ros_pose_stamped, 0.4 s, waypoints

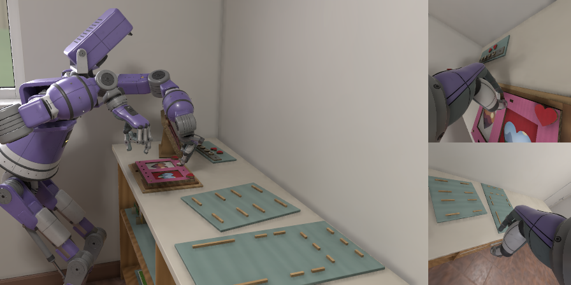R 401 -360 252, 0 0 -100, 94 -34 0, 27, tips 15 18 125, 15 76 126, 6 43 74, -10 40 66. L 512 61 72, -29 11 -95, -32 -95 -1, 9, tips 15 -27 125, 16 -58 127, 6 -44 71, -10 -41 63. Base. Camera 670 -1621 661, -2 96 -29, 100 4 4
right_pose: {position: {x: 0.4007, y: -0.3599, z: 0.2523}, orientation: {x: 0.818, y: 0.576, z: -0.001, w: 0.001}}
right_gripper: {position: 0.0273}
right_thumb: {thumb_x: 0.0148, thumb_y: 0.0175, thumb_z: 0.1248}
right_index: {index_x: 0.0154, index_y: 0.0763, index_z: 0.1257}
right_middle: {middle_x: 0.0064, middle_y: 0.0433, middle_z: 0.0744}
right_ring: {ring_x: -0.0098, ring_y: 0.0402, ring_z: 0.0658}
left_pose: {position: {x: 0.5117, y: 0.0607, z: 0.0719}, orientation: {x: -0.974, y: 0.162, z: 0.153, w: 0.030}}
left_gripper: {position: 0.0085}
left_thumb: {thumb_x: 0.0155, thumb_y: -0.0271, thumb_z: 0.1246}
left_index: {index_x: 0.0158, index_y: -0.0576, index_z: 0.1266}
left_middle: {middle_x: 0.0061, middle_y: -0.0437, middle_z: 0.0708}
left_ring: {ring_x: -0.0101, ring_y: -0.0407, ring_z: 0.0628}
base: {forward: 0.0000, left: 0.0000, turn_left: 0.000}

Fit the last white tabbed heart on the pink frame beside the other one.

right_pose: {position: {x: 0.4006, y: -0.3597, z: 0.2521}, orientation: {x: 0.818, y: 0.576, z: -0.001, w: 0.000}}
right_gripper: {position: 0.0274}
right_thumb: {thumb_x: 0.0147, thumb_y: 0.0177, thumb_z: 0.1248}
right_index: {index_x: 0.0154, index_y: 0.0762, index_z: 0.1257}
right_middle: {middle_x: 0.0057, middle_y: 0.0433, middle_z: 0.0740}
left_pose: {position: {x: 0.5122, y: 0.0575, z: 0.0575}, orientation: {x: -0.974, y: 0.166, z: 0.150, w: 0.028}}
left_gripper: {position: 0.0000}
left_thumb: {thumb_x: 0.0157, thumb_y: -0.0318, thumb_z: 0.1236}
left_index: {index_x: 0.0167, index_y: -0.0516, index_z: 0.1249}
left_middle: {middle_x: 0.0061, middle_y: -0.0437, middle_z: 0.0713}
left_ring: {ring_x: -0.0101, ring_y: -0.0407, ring_z: 0.0632}
